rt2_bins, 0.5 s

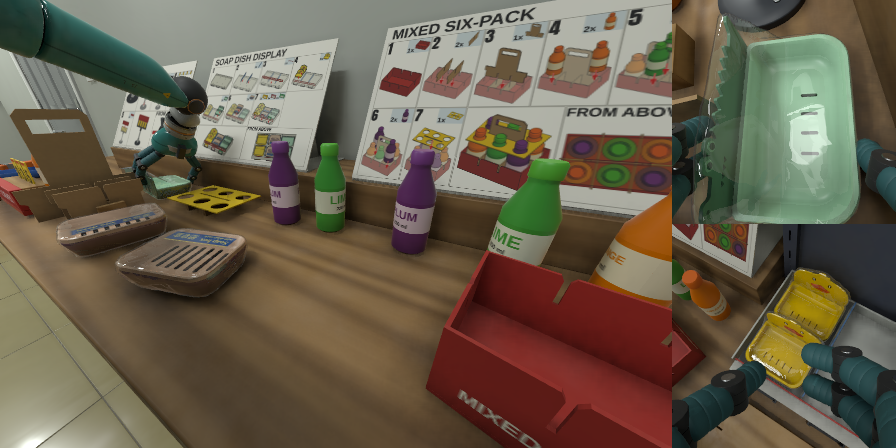R 433 -370 291, 46 32 -83, 57 -82 0, 23, tips 0 -20 145, 12 19 146, -12 20 146. L 469 725 22, -12 60 -79, 95 -16 -26, 89, tips 0 55 146, 12 -53 147, -12 -49 147. Base. Head 30 26. Camera 182 46 174, 78 45 -44, 50 -87 0

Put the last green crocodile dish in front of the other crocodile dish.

0 128 128 128 128 128 128 208 128 128 128 128 128 128 128 128 128 131 127 157 128 128 128 106 128 126 128 128 129 128 128 130 128 128 128 128 128 128
